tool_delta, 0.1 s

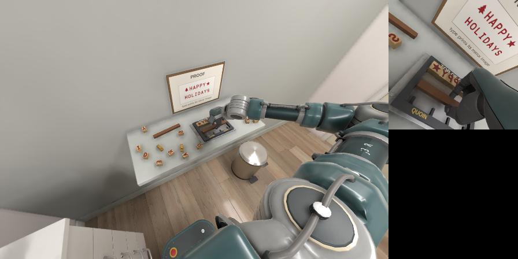R 106 499 447, 5 100 3, -45 0 89, 4, tips 15 33 124, 16 60 125, 7 45 63, -10 42 57, -21 41 51. Camera 1384, 0 77 64, 100 0 0

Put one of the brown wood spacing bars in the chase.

R502500503501500500496t501513496i502489496m500499500r500500500l501500500
